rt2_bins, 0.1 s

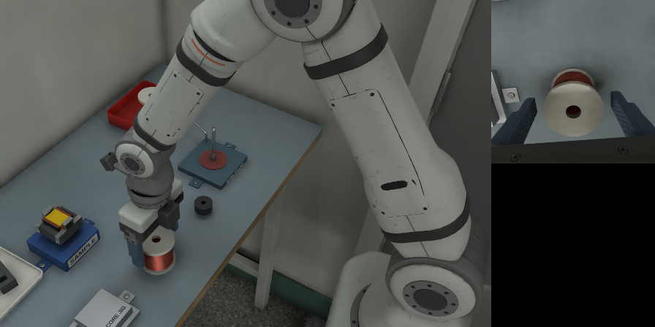R 490 -30 55, 0 0 -100, -20 -98 0, 85. Base. Camera 188 480 821, 20 -69 -70, -94 -33 5

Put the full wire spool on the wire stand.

0 128 128 128 128 128 128 58 128 128 128
